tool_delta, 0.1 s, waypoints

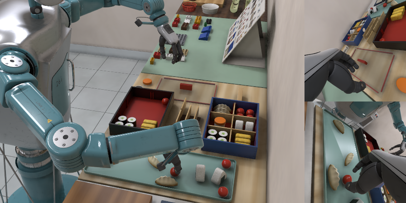R 55 743 779, 18 98 9, -46 0 89, 20, tips 15 23 124, 15 71 126, 6 44 74. L 65 679 1337, 0 100 0, -72 0 69, 40, tips 15 -20 124, 21 -74 125, 4 -74 125. Base. Camera 1590, 0 55 83, 100 1 0

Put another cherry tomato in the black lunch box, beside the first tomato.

R504500519500500500500t500500500i500500500m500500500 L500500500500500499501t500501500i500500500m500501500 B500500500
